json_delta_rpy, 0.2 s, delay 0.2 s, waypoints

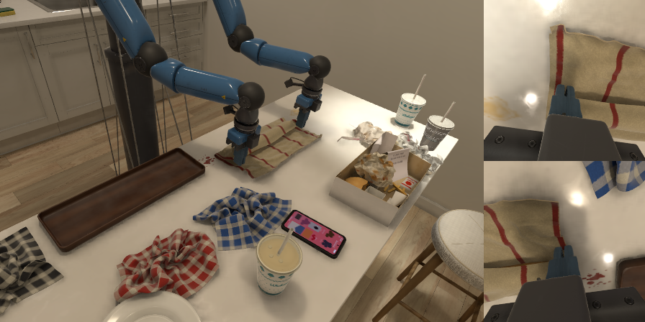R 566 -61 957, -7 1 -100, -1 -100 0, 3. L 570 273 957, -7 -1 -100, -1 -100 1, 2. Base. Camera 1043 -650 1560, -49 61 -63, 73 67 9

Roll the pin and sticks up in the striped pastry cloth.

{"right": {"position": {"x": -0.3, "y": -0.5, "z": -4.4}, "rotation": {"roll": -0.3, "pitch": 1.1, "yaw": 0.0}, "grip": 0.04}, "left": {"position": {"x": -0.1, "y": 1.0, "z": -5.1}, "rotation": {"roll": 0.1, "pitch": 0.2, "yaw": -0.1}, "grip": 0.05}, "base": {"forward": 0.0, "left": 0.2, "turn_left": 0.0}}
